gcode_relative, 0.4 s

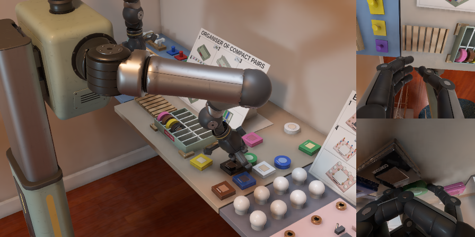R 525 -236 16, 54 -14 -83, 35 93 7, 48, tips 0 -34 139, 23 -44 48, 0 32 147, -23 -45 45. L 405 292 167, 0 0 -100, 1 -100 0, 10, tips 0 15 145, 23 -13 147, 0 -13 147, -23 -13 146. Base. Camera -323 -1212 1020, 43 72 -55, 85 -53 -3

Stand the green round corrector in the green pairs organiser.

T1 G91 G1 X-1.3 Y3.0 Z24.2 A2.7 B1.5 C-1.4 S33.2
T2 G91 G1 X0.0 Y0.0 Z0.0 A0.0 B0.0 C0.0 S9.7
